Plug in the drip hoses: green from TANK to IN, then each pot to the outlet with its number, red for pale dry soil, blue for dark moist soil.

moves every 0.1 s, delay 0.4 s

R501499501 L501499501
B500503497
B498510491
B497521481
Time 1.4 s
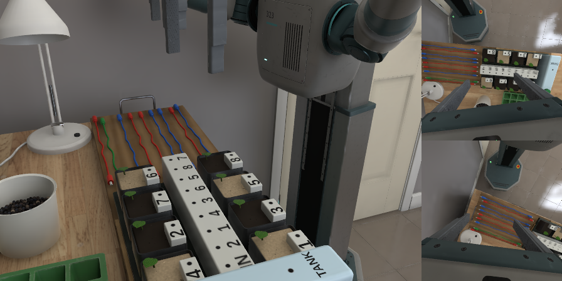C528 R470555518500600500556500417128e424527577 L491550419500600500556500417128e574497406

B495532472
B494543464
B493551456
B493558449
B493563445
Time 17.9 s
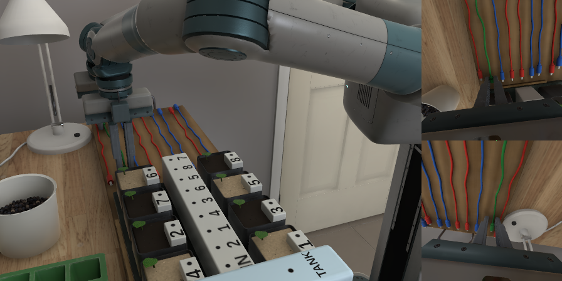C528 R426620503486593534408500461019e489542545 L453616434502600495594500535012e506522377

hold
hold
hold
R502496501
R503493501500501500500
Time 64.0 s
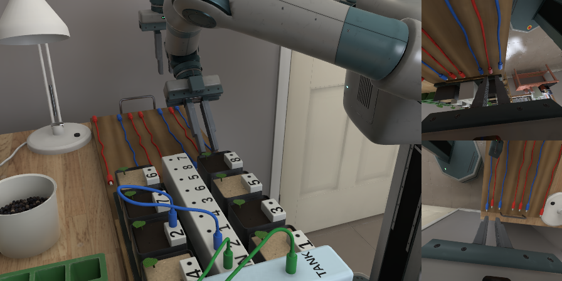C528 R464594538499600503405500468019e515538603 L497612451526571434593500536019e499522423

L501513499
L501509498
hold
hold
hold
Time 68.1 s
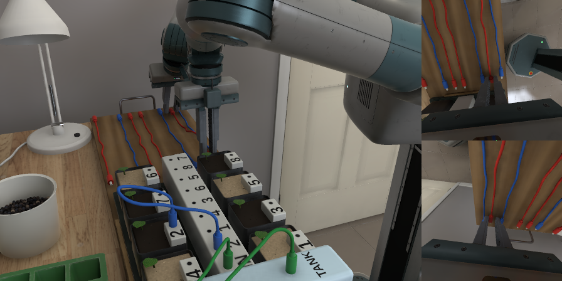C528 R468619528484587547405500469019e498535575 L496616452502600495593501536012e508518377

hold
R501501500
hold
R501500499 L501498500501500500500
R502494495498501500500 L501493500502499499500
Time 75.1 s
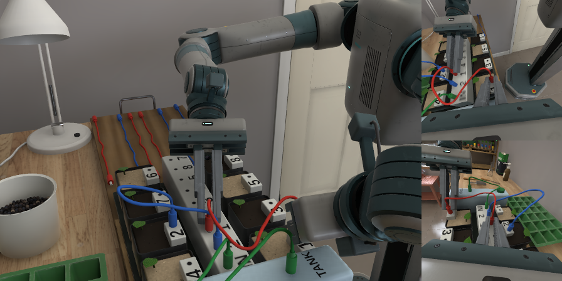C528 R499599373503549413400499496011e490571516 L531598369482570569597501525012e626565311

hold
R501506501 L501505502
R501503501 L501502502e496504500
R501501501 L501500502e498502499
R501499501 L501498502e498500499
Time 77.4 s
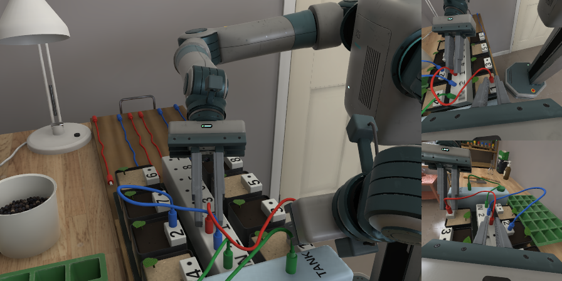C528 R498600372504550414400500496018e491571516 L531599369482571568597500525019e626565311

R483475555506501501500 L498469492495500499500
R475484561508502501500 L493472499492500498500
R471491564510502501500 L488475507490500497500
R469494565511502500500 L484478513488499496500
R469496565512502500500 L482480518487499496500
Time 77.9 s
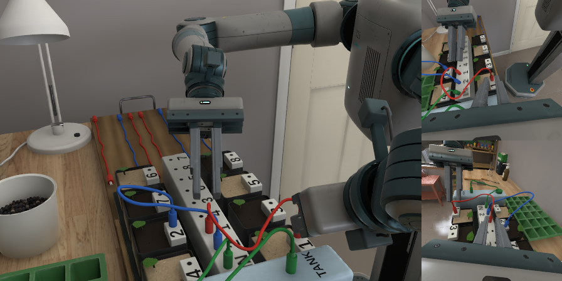C528 R497591382503551414400500496018e489563525 L532592365482571568597500525019e626565311

R468496565512502501500e506478543 L479483522486499496500
R468497566512502501500 L476486525485499496500
R468497566511502501500 L472490529484499496500
R468498566511501501500 L469493533483498496500
R467499565511500501500 L465497537483498497500e425464512
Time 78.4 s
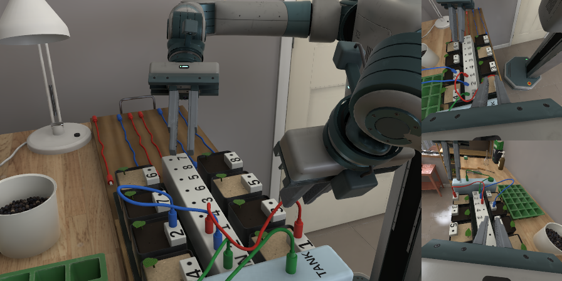C528 R485587407500562421400499499018e488554545 L527582367485581557597499526019e613559308

R467500565512500501500 L463499539482498497500
R467502565512499501500 L461501540482498497500
R468502566512498501500 L461501541482498497500
R468504566512497501500 L461502543482498497500
R468504566511497501500 L461502543481498497500
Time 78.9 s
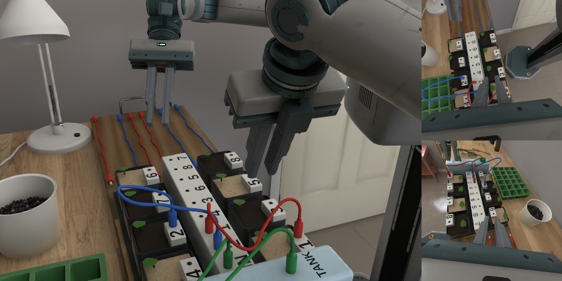C528 R471586433497573432400497501018e492548562 L515578378490592538596499528019e587547309

R468506565511496501500 L460502543481497497500
R468507565511495501500e506494513 L460502543481497497500
R468509565512494501500 L460502543481498497500
R468510565512493501500 L461502543481498497500e435474573
R468510565512493501500 L461502542481498497500e442475577
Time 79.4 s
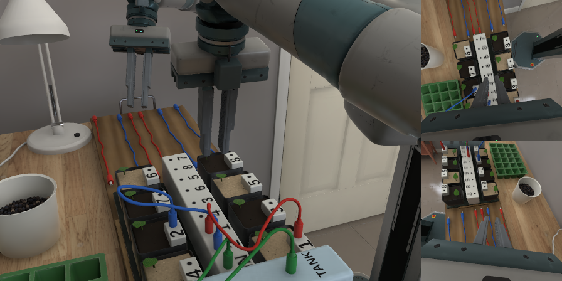C528 R456587460498583445400496498018e495546572 L498579395495599512595501530019e553532322

R468510564512493502500 L461503542482498497500e451471582
R468510564512493502500 L461504540482498498500e459468586
R468511564512492502500 L462507537482498498500e465473588
R467511564512492501500 L464511533483498498500e469483586
R467512564512492501500 L465516530483498497500e473493585
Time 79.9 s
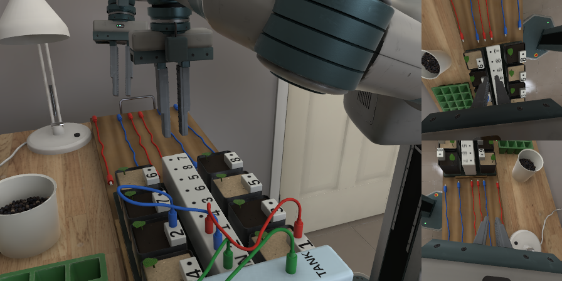C528 R442591486501591458401496488018e498544577 L481581412501599485594504533019e524520349

R467512563512492501500 L466523525484498497500e473507582
R468512562512493501500 L466529521483498497500
R471510557512493502500 L466539517483498496500
R474509550511494502500 L467546513482498496500
R481506538508495502500 L469548510483498496500
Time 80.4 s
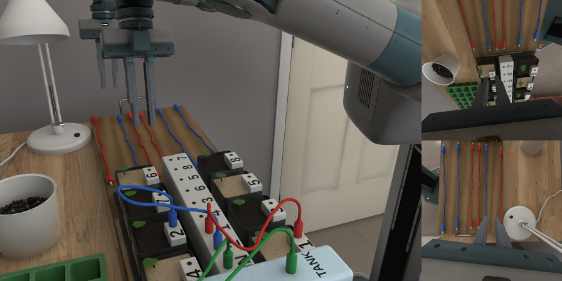C528 R428596512503596473403497477018e497543576 L465584427508592461593507535019e509510384

R487504526506497501500 L473545507485498496500
R494501514 L480535505489499497500
R498500505 L486526502492499498500
L493515500495500500500
R501499499
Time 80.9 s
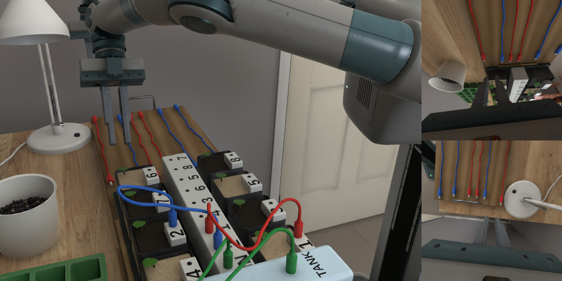C528 R416600535504599486406499467018e495542569 L451600434516579440593509537019e498524415

hold
hold
hold
hold
hold
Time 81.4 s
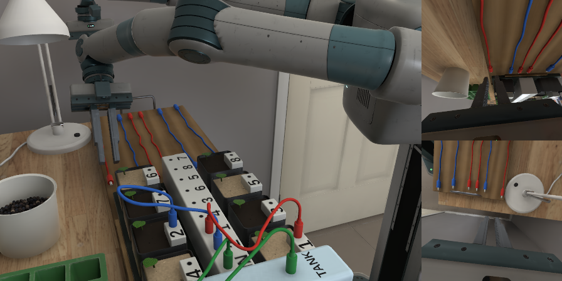C528 R413601539504599490406500466018e494542567 L444610436519571432592510537019e496539430

hold
R503498497 L502499497
L502500496
R503498497
hold
L501499498
hold
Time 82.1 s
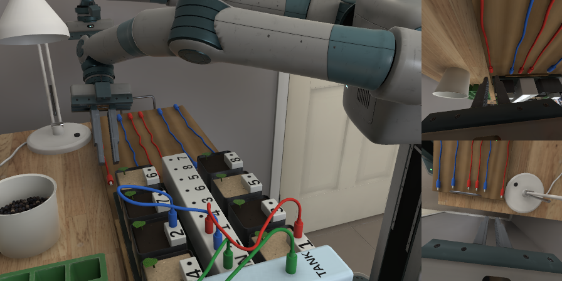C528 R413601538503599490406500466018e494542567 L444611436519571432592511537019e496539430

hold
L502503499501500497500
L502508499502500495500
L502516499503500492500
L501520498503501492500
L501520498502501494500
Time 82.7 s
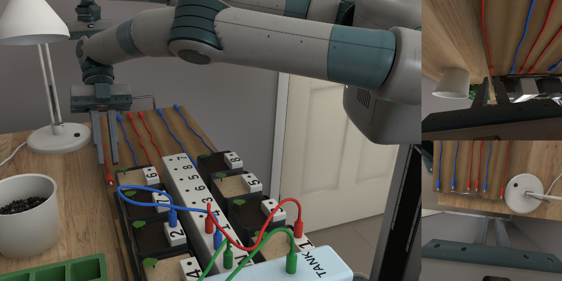C528 R413601538503599490406500466018e494542567 L444611435519571432592511537019e496539429

L502517498
L502511499
hold
L502501499500500500500
hold
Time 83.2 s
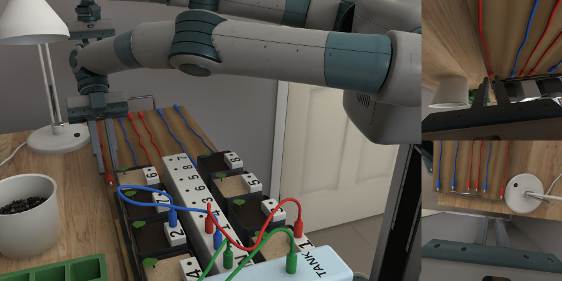C528 R413601538503599490406500466018e494542567 L444617435525571434593501537019e495546432

hold
hold
L502500499500500500481
hold
hold
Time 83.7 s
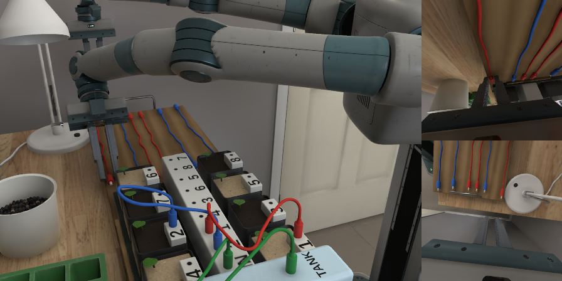C528 R414601538503599490406500466018e494542567 L444620435526571434593500536019e495549433

hold
R502500498501500500500 L502499498501500502500
R502500496502500501500 L502498498502500504500
R503502492504500502500 L501497498504500508500
R503503489506500503500 L501495499507499512500
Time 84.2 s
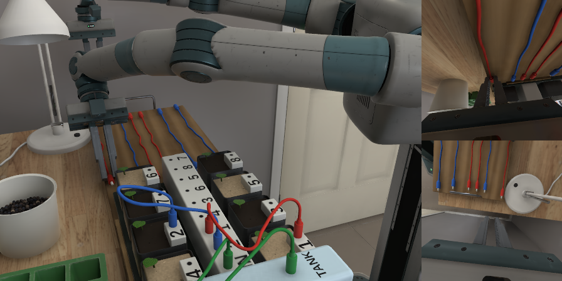C528 R414601538503599490406500466018e494542567 L444619435526570434593500537012e495549433

R503504486509500503500 L502493499510498515500
R503505483511500504500 L502492500513498517500
R503506480512500504500 L502493500516497516500
R503508478513500505500 L502495501519497515500e506472449
R503509477514500506500 L501496501521497514500
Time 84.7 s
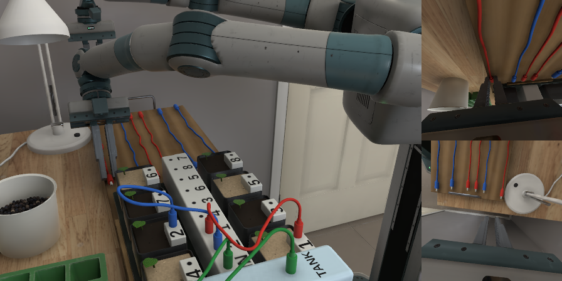C528 R414602537502600493406499466018e494542567 L444619435520574436593506536012e495544427

R503510475516500507500 L501496502522498513500
R503511473517500508500 L501496502522498513500
R503512470518500509500 L501496502522498512500
R503513469518501509500 L501496501520498511500
R503512470518501509500 L501496501517498509500
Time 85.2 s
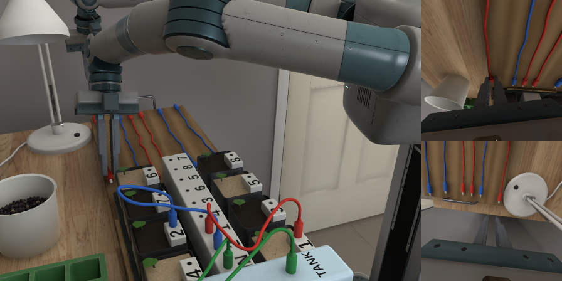C528 R414605529496599510406499466018e493541563 L444617435503589454589518542012e497530407

R503510474516501508500 L501497501512498507500
R503508480513500506500
R502505487508500504500
L501499501501500501500
hold
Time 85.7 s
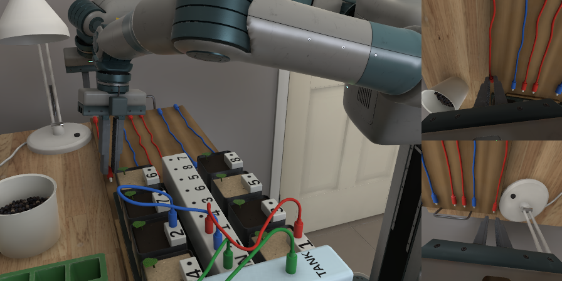C528 R415610517484593534406496466018e490541550 L444616436488597481584520550012e502526385

R502499500500500501500
hold
hold
hold
hold
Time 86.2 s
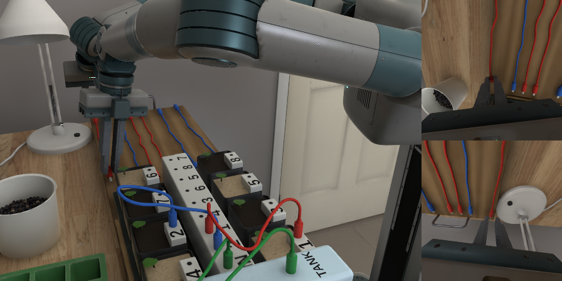C528 R415613512479587545406495466018e489542542 L444616436484598486583520552012e504526380

hold
R501499501 L501499502
R500500502
hold
hold
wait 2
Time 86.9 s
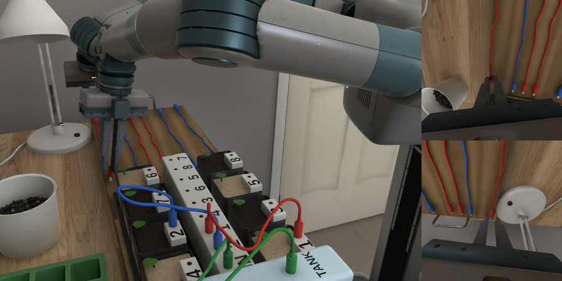C528 R415613512478587545406494466018e489542542 L444616436484598487583520552012e504526380

R502503501501500498500
R503507501502501497500
R503513500502501496500
R503516500502501496500 L501499501
R502516501
R502513501
R502508501
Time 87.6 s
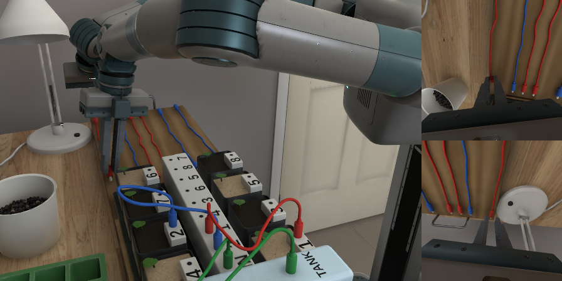C528 R415614512480587546406496466018e489543541 L444616437484598486583521552012e504526380

hold
hold
R501501500
hold
hold
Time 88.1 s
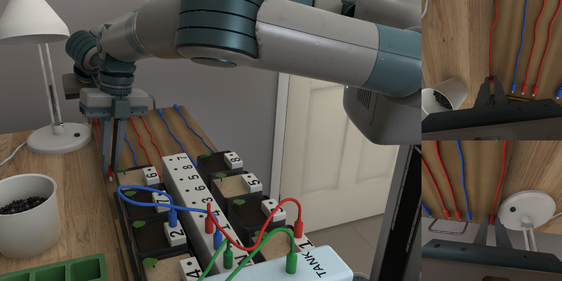C528 R416620512484586548406500467018e488547538 L444616437484598486583520552012e504526380

L501499500
R501501500499499500481
hold
hold
R501501500500500500500
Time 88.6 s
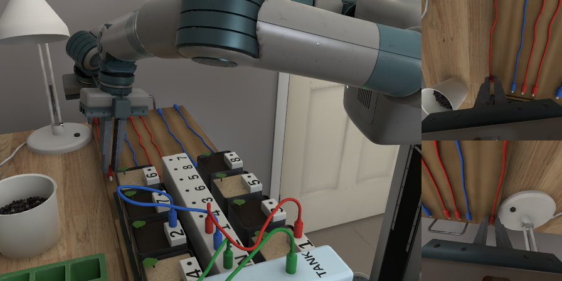C528 R416620512484586548406500467019e488547538 L444616437484598486583521552012e504526380

R503498499499501500500 L502495501501500500500
R507492497498502500500 L504488502502499499500
R514483493495504500500 L508476503505499498500
R521471490493507500500 L513462504507498497500
R527461486490509499500 L518450505510497496500
R532454483488511499500 L521441507511496495500
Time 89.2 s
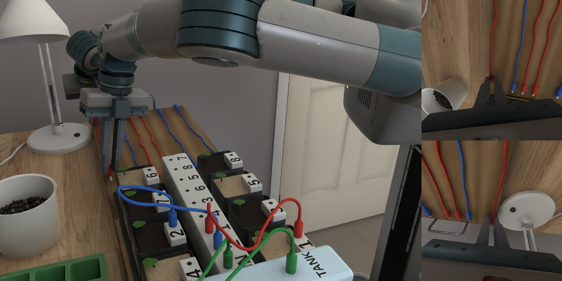C528 R416620512483586547406500467011e488547538 L444616437484598487583520552012e504526380

R535450479487512499500 L522436506513496494500e517479481
R537450475485513499500 L524435503513497494500
R539451469484513499500 L525437496514498495500
R540454461483513499500 L526443487514498496500
R540459454483512499500e505482504 L526452476514499498500
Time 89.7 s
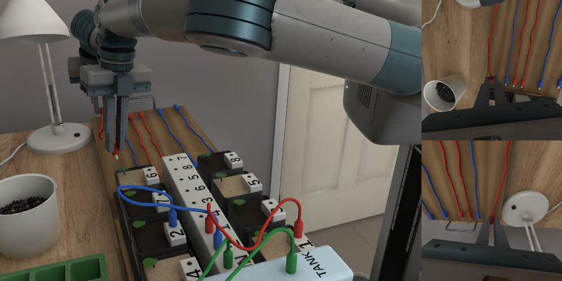C528 R423609508487591539403497476011e490540544 L448601439488599496582512557012e508520374

R539465447482512500500e503486500 L526461466513500499500
R538472442482511501500e502489497 L526472457512502500500
R537478438482510501500 L525480450511503501500
R535482436482509501500 L525487446510504502500
R534484434482508502500 L524490443510504503500
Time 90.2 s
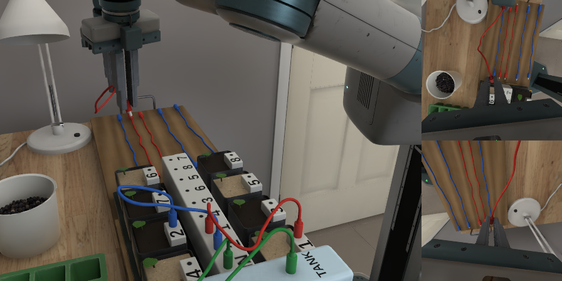C528 R439590495493598520400494494011e492530551 L458576436494599515580496560012e518513361

R533486434482507502500 L524493442509504503500e545524451
R533487434482505502500 L523494442509504504500e547524455
R533487434482503501500 L523495443508504505500e548524459
R533488435482502501500 L523495444508504506500
R533488434482500501500 L522495445507504506500
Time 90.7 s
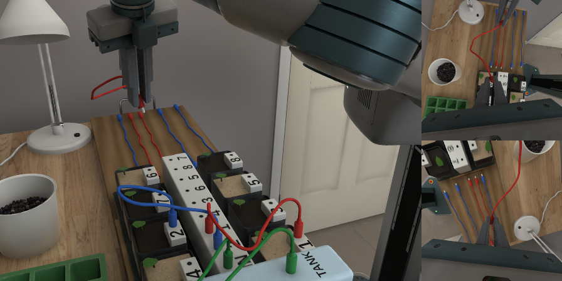C528 R453581470492600497401493510011e493526549 L468568416492595531582488556012e535519338

R533489434482498500500 L522496446507503507500
R533489434482495500500 L521496447507503507500
R533489434481493500500 L521496448507503507500
R533489433481491501500 L521496448506504508500
R533489434481490501500 L521497449506504508500
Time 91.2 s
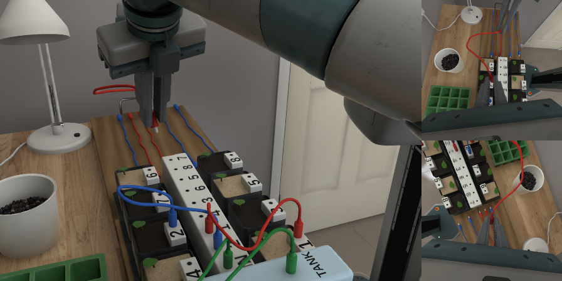C528 R467576442490596474402494517011e492527542 L477566392487589543586488549012e556530321

R533492433481489501500 L521497448506504508500
R533494433480489500500 L521499447507504508500
R531503435479490500500 L520507450507503508500
R529512439478491500500 L517520459507503508500
R525526449478493499500 L511537474506503506500
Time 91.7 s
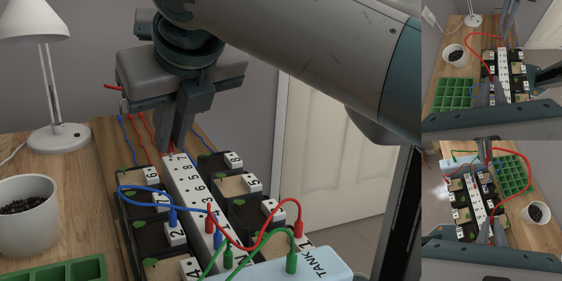C528 R480573415493586450400497508011e490533532 L486565370480583553589494544012e575541312

R518538464480496499500e498561495 L504551492505502504500e516513497
R511546479482499498500e499563504 L499557505503501502500e513512498
R506547490485501498500 L497557512502501501500
R504542495488501498500 L498548512502500501500
R504532497491501499500 L499537510
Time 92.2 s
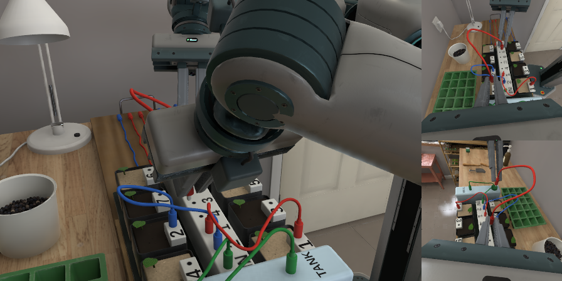C528 R492575388502569428400498495011e489548521 L493570351474574562592500539012e590550308

R503522498494501499500 L500524506
hold
L501504502
hold
hold
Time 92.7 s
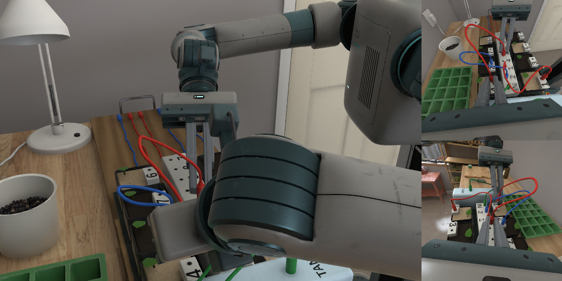C528 R495593382504553415400500495011e489571523 L492592354474571565592500538012e595554307

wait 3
L500498502
R501498502
hold
L501498502
hold
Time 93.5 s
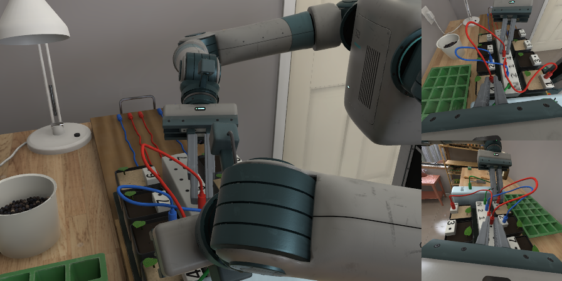C528 R496596382504550414400500496011e490575524 L492595354473571565592500538012e595554307

hold
R501502500 L502502502
R500505500500500501500 L503505502500501501500
R500507500 L503507502
R500507501 L502507501
R501507501 L502506501500500500500
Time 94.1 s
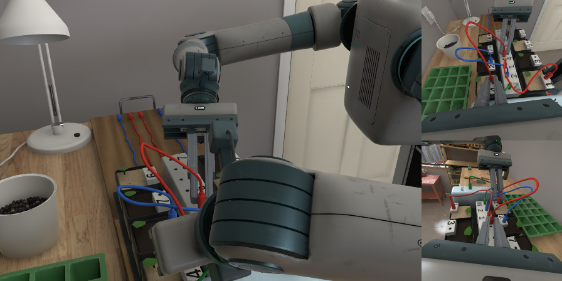C528 R495596382504550414400500496011e490575524 L492595355473571565592500538012e595554307

R501506501 L502506501
R501506501 L502506502
hold
hold
hold
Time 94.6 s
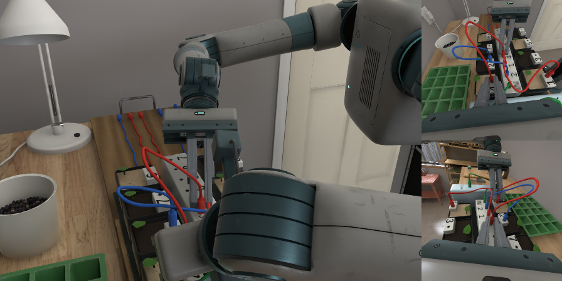C528 R495598382503550413400499496011e490576524 L492597355473570566593501538012e595555307

hold
R501505501 L501505502
R501507501 L501507502
R501509501 L501509502
R501510501 L501510502
R501511500 L501511502
R501512500 L501511502
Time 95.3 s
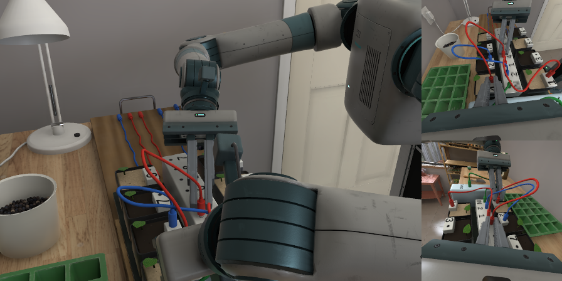C528 R495599382503549413400499496011e491577525 L492598355472570566592501538012e596555307

hold
R501507500
R501504500 L501506502
R501502500 L501503502
R501499500 L501501502
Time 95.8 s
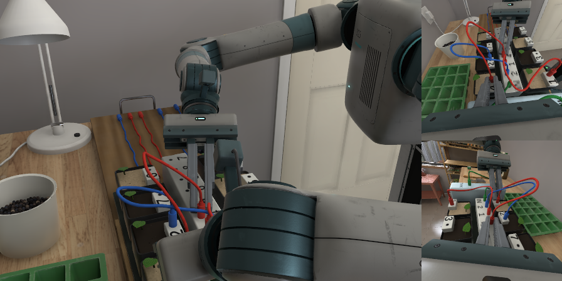C528 R495600382503549413400499496011e491579525 L492599355472570566593501538012e596555307

R501498500 L501499502
R501497501
hold
hold
R501497501499500500510 L502499502500500500510
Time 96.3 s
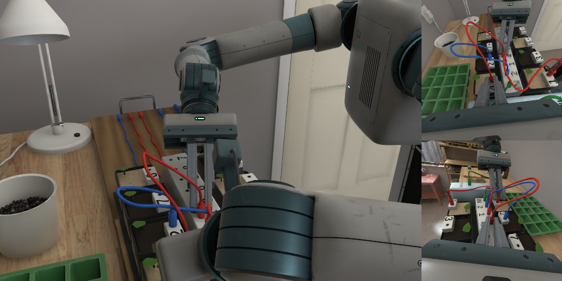C528 R495600382504550413400500496011e491579524 L492599355473570566593500538012e595555307

R501497501499500500507 L502499502500500500507
hold
L501499501
hold
hold
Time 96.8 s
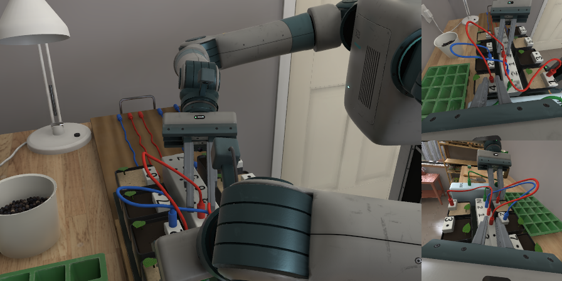C528 R495600381504550414400500496020e491578524 L492599355473570566593500538021e595555307

hold
R501493506 L502494498
R501486513 L504488495
R500475523501500500500 L506479490
R498469533502500500500e495475525 L507472487499500500500
R491469545505501501500e495468535 L506464489497500499500
R484475555508502501500e496464541 L504458494494500498500
R477484562511502501500 L500454505490500496500
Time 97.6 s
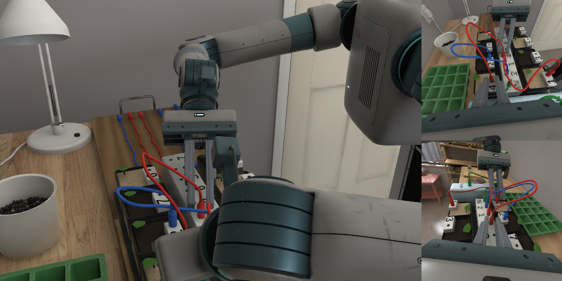C528 R495598383504550413400500496018e490577526 L492598354473570566593500538019e596555307

R472490566514503501500 L496453514487500495500
R471493567515502501500 L493455523485500494500e461473507
R470494568516503501500 L491459529483500494500e457468509
R470496567516502501500 L489466536482500493500
R470496568516502501500 L487473543480501493500
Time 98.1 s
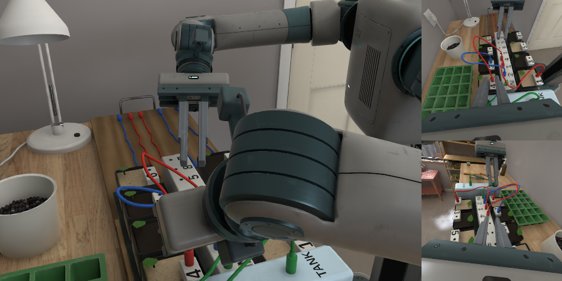C528 R490588400501556417400499498018e488565540 L494584350474574562593500538019e594553308

R470498568516501501500 L485485549480501492500
R470499568516500501500 L482493553480500492500
R469499568516499501500 L481499556479500492500e435459535
R470501568516498501500 L481501558479500492500e434458542
R469501568516497502500 L481502559478500493500
